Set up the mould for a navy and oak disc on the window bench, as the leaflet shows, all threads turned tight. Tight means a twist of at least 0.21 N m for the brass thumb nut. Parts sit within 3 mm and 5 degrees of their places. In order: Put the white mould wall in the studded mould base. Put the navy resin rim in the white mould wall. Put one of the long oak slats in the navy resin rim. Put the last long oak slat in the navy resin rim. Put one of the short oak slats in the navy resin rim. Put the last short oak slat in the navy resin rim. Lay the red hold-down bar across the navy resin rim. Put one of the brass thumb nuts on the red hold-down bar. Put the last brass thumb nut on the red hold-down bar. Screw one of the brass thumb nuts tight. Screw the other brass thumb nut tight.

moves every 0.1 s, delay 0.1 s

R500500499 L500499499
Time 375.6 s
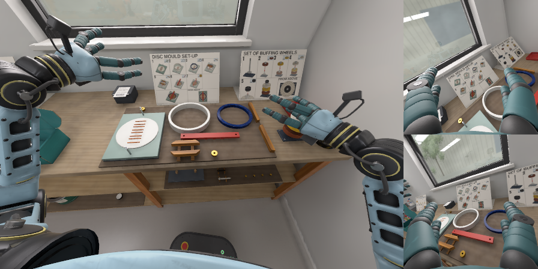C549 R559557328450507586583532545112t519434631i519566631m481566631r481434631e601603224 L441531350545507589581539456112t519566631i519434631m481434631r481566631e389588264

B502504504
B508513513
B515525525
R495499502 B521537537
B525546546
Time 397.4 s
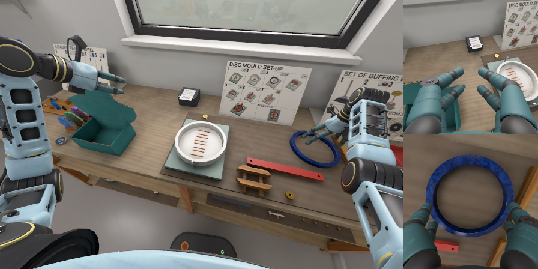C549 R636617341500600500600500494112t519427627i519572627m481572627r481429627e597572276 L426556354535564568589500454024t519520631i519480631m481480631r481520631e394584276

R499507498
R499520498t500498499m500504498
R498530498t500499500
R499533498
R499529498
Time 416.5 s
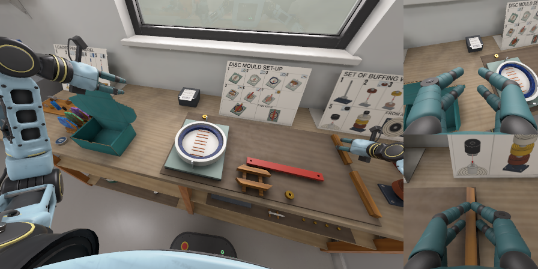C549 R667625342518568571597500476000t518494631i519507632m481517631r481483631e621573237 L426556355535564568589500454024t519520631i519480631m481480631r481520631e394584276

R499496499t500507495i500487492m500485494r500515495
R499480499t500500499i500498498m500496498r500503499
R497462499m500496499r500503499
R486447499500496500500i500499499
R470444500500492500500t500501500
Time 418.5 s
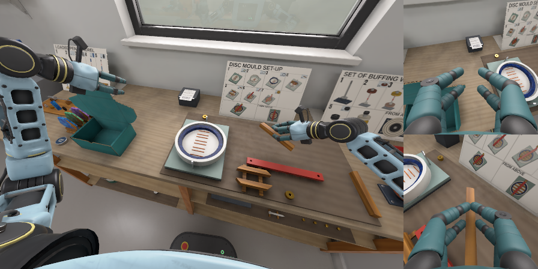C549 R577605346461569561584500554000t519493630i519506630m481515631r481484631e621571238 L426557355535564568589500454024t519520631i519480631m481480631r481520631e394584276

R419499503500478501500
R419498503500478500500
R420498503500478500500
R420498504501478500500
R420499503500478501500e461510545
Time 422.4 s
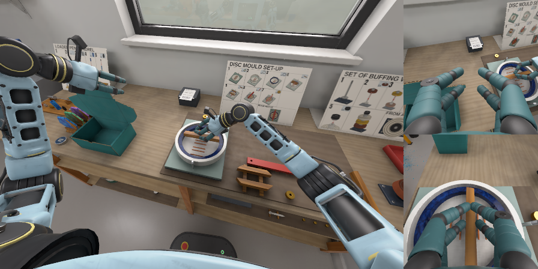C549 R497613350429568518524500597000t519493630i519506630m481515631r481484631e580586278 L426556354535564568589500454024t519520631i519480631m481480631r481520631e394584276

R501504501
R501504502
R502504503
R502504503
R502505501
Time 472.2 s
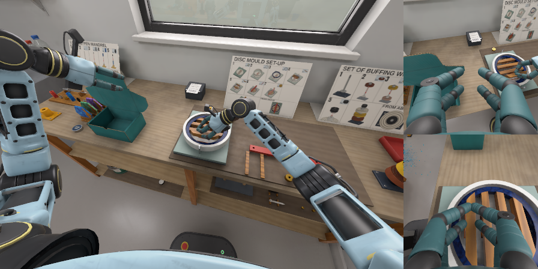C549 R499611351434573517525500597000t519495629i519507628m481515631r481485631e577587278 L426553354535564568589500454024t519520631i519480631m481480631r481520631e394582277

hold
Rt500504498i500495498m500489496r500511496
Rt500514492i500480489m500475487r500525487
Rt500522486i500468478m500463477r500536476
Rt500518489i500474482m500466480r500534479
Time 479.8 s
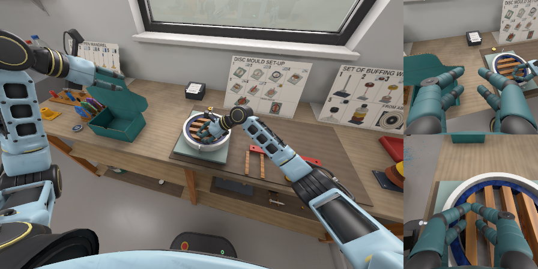C549 R499618350434573517525500597000t519494629i519508628m481516631r481485631e576590277 L426553354535564568589500454024t519520631i519480631m481480631r481520631e394582277

Rt500506497i500492496m500486494r500514494
Rt500516491i500477487m500472485r500528485
Rt500523486i500468478m500463476r500537476
Rt500516490i500476485m500468481r500532481
Rt500510495i500485492m500477488r500524488
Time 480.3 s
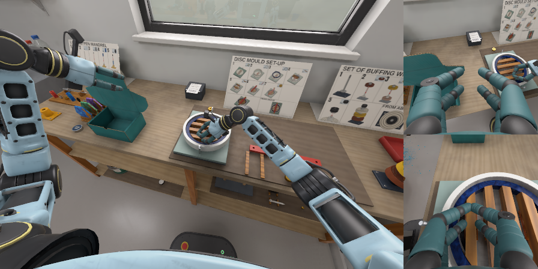C549 R499618350434573517525500597000t519495628i519507627m481515631r481486631e576590277 L426553354535564568589500454024t519520631i519480631m481480631r481520631e394582277

Rt500503499i500495498m500486494r500514494
Rt500497502i500504503m500496499r500504499
Rt500496502i500505502m500496499
Ri500505502r500504499
Rt500494501i500506501m500497499r500502499
Rt500489502i500509502m500501500r500499500
Rt500487501i500510502m500502500r500497500
R502495498t500491501m500502500r500497500
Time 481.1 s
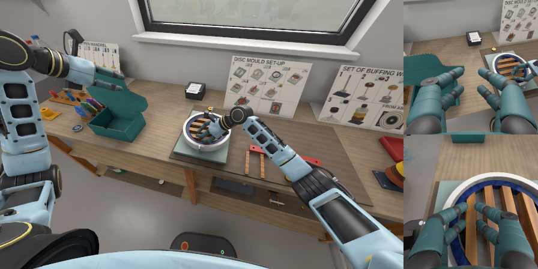C549 R499618350434573517525500597013t519486631i519515630m481517631r481484631e576590277 L426553354535564568589500454024t519520631i519480631m481480631r481520631e394582277

R508482497t500496500i500504501m500502500r500497500
R519471495t500492500i500508500m500508500r500490500
R539471491t500490500i500510500m500511500r500489500e530492493
R557479488500501500500e540494484
R569488485t500496500i500505500e546497476
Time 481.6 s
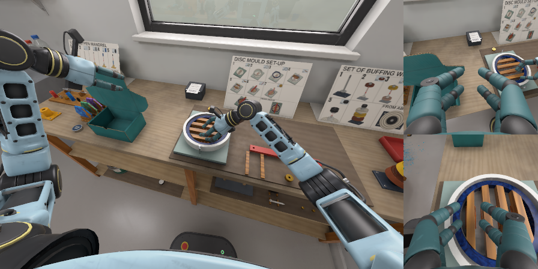C549 R506610348434573518526500597038t519472631i519526631m481525631r481474631e581588276 L426553354535564568589500454024t519520631i519480631m481480631r481520631e394582277

R574495484500501501500e545498471
R576499483
R576499483t500501500
R576500483
R576500483500500501500
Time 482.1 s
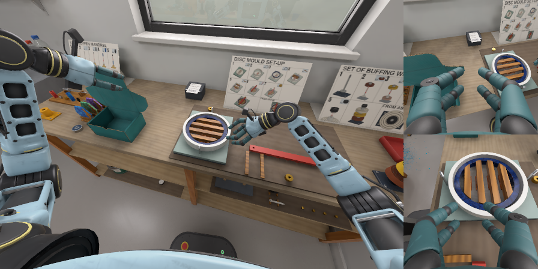C549 R536608342434572519527499596043t519471631i519529631m481529631r481471631e599587264 L426553354535564568589500454024t519520631i519480631m481480631r481520631e394582277

R576500483
R576500483
R576500484
R576501484500500500500
R575502484500501501500
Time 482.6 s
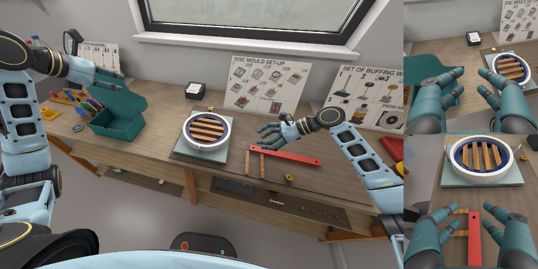C549 R566608336433571520528499596042t519471631i519529631m481529631r481471631e611583251 L426553355535564568589500454024t519520631i519480631m481480631r481520631e394582278

R570507485
R554515487
R537520491
R519517494
hold
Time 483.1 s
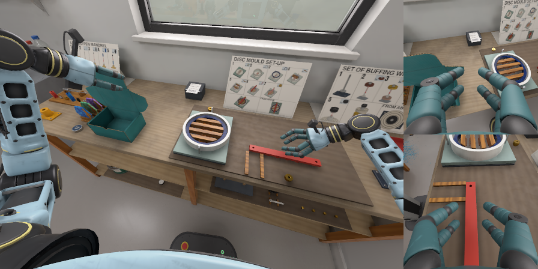C549 R589613331432570521529500596042t519471631i519529631m481529631r481471631e616580244 L426553355535564568589500454024t519520631i519480631m481480631r481520631e394582278

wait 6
R500499499
hold
hold
hold
hold
R499499500
hold
hold
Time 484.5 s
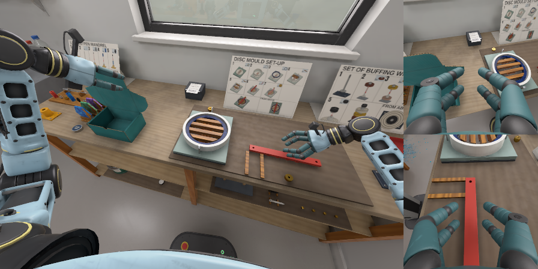C549 R591615331432571520529500596042t519471631i519529631m481529631r481471631e616580244 L426553355535564568589500454024t519520631i519480631m481480631r481520631e394582278

R499500499
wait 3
R500509499
R500518499
R500524499500499500500
R500523499
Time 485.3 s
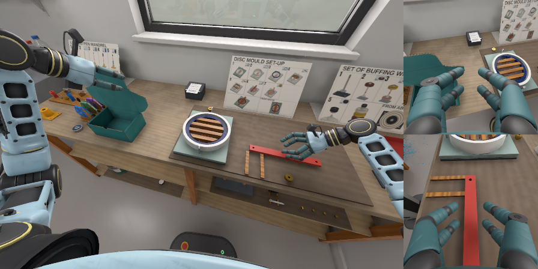C549 R591618331432571520529500596042t519471631i519529631m481529631r481471631e615581244 L426553355535564568589500454024t519520631i519480631m481480631r481520631e394582278

R500519499
R500515498500500500500
R499510498
hold
hold
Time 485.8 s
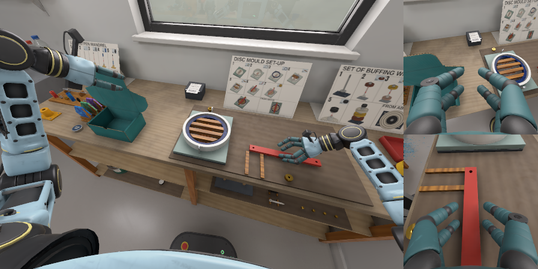C549 R591625331432571520528500596042t519471631i519529631m481529631r481471631e614583245 L426553355535564568589500454024t519520631i519480631m481480631r481520631e394582278

R500500499t500506500i500495500m500495500r500505500
hold
Rt500506500m500495500r500505500
Rt500506500i500495500m500495500r500506500
Rt500506500i500495500m500495500r500506500
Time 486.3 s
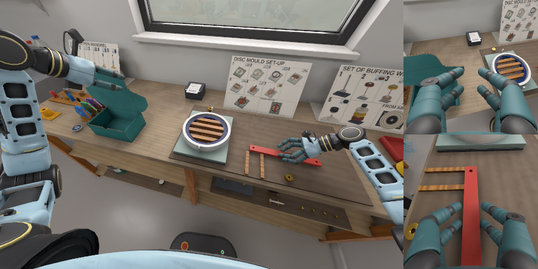C549 R591626331432571520528500596032t519477631i519525631m481525631r481475631e614583245 L426553355535564568589500454024t519520631i519480631m481480631r481520631e394582278

Rt500506500i500495500m500495500r500506500
Rt500506500i500495500m500500499r500501500
Rt500506499i500495500m500500499
Rt500506499i500495500r500500499
Rt500505500i500495500
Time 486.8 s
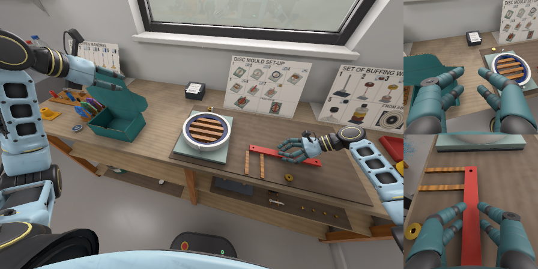C549 R591626331432571520528500596016t519486631i519518631m481524631r481477632e614583245 L426553355535564568589500454024t519520631i519480631m481480631r481520631e394582278

Rt500504500i500495500m500500501
Rt500504500i500495500m500500501
Rt500505500i500495500m500501500
Ri500495500m500500499
Rt500504500i500495500m500500499
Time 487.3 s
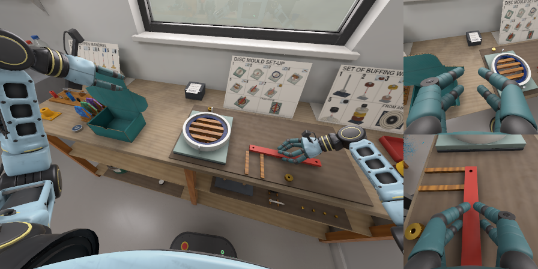C549 R591626331432571520528500596002t519493631i519511631m481524631r481477631e614583245 L426553355535564568589500454024t519520631i519480631m481480631r481520631e394582278

Ri500495500
Ri500495500
Rt500502499i500496498m500496499r500504499
Rt500504498i500494497m500494499r500507498
Ri500496497m500495499r500505498
Ri500495498r500505499
Rr500505499
hold
Ri500495498
hold
hold
hold
Rt500503499i500496498
hold
hold
Rt500502499
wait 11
Ri500497498
hold
Rt500502499
hold
hold
hold
hold
hold
R500496499
R500482499
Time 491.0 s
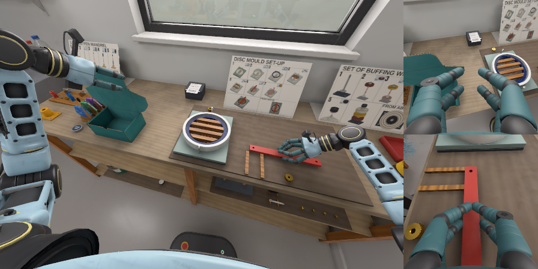C549 R591626331432571520528500596000t518496631i519509630m481523631r481478631e614583245 L426553355535564568589500454024t519520631i519480631m481480631r481520631e394582278

R498464500500501500500e508486499
R487449504500507500500
R473444509500513500500
R455457516500523500500
R440473521500530500500
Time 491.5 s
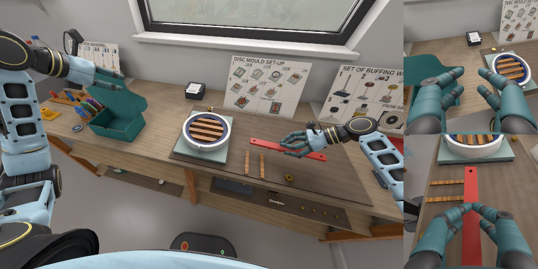C549 R587612332434571524534500594000t518496631i519509630m481523631r481478631e616579243 L426553354535564568589500454024t519520631i519480631m481480631r481520631e393582278

R430487525501535501500
R426494526501537501500
R424496527502538501500
R423496528502539502500
R422495529503539502500
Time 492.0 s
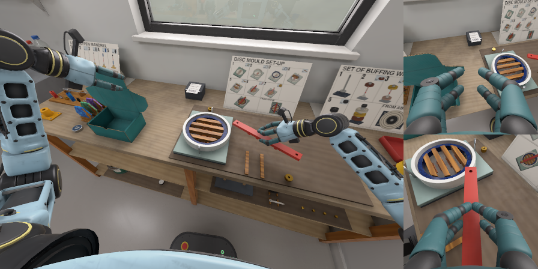C549 R562607343453573550573500569000t518496631i519509630m481523631r481479631e614582246 L426553355535564568589500454024t519520631i519480631m481480631r481520631e394582278

R423495529503539501500
R423495529502539500500
R423495529502540500500
R423495529502540500500
R424496527502538499500
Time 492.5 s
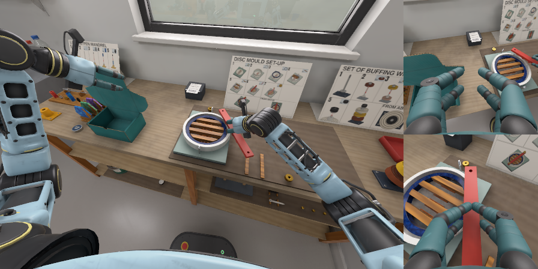C549 R532606356485572568598501521000t518496631i519509630m481524631r481479631e589593267 L426553354535564568589500454024t519520631i519480631m481480631r481520631e394582277

R433496523502533499500i500496499
R446496517502527499500e423477525
R466496509502517499500
hold
hold
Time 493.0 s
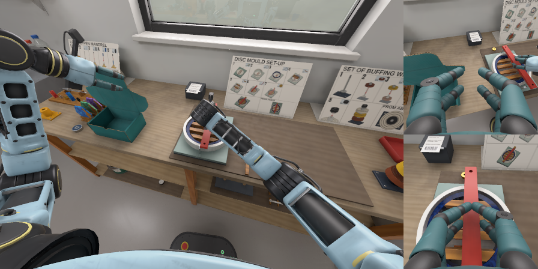C549 R508605366516571568597500477000t518495631i519509631m481524631r481479631e556588281 L426553354535564568589500454024t519520631i519480631m481480631r481520631e395582277

hold
hold
hold
hold
hold
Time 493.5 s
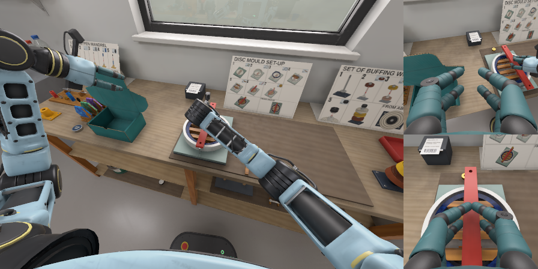C549 R506605366518571568597500475000t518495631i519509631m481524631r481479631e553587281 L426553354535564568589500454024t519520631i519480631m481480631r481520631e394582277

hold
hold
hold
hold
R502499498
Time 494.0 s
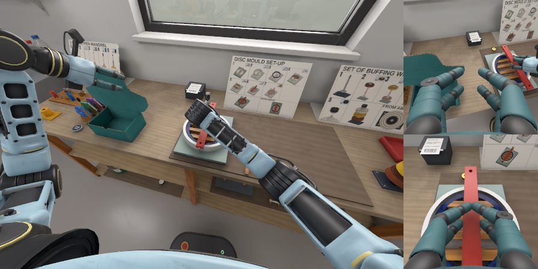C549 R506605366518571569597500475000t518495631i519509631m481524631r481479631e553587281 L426553354535564568589500454024t519520631i519480631m481480631r481520631e394582277

hold
hold
hold
R501499499
hold
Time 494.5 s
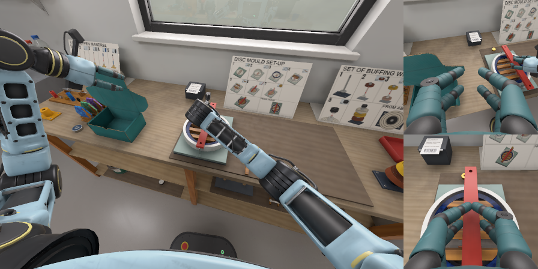C549 R507605366518571569597500475000t518495631i519509631m481524631r481479631e554587281 L426553354535564568589500454024t519520631i519480631m481480631r481520631e394582277

Rt500501499
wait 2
Rt500502499
hold
R499501499500501500500
R499502499
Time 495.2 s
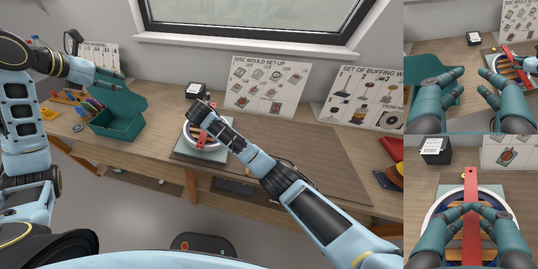C549 R507605366518571569597500475000t519495630i519508631m481524631r481479631e554587281 L426553354535564568589500454024t519520631i519480631m481480631r481520631e394582277

R499504499501501500500
R500505499
R500506499
R501506499
R501506498
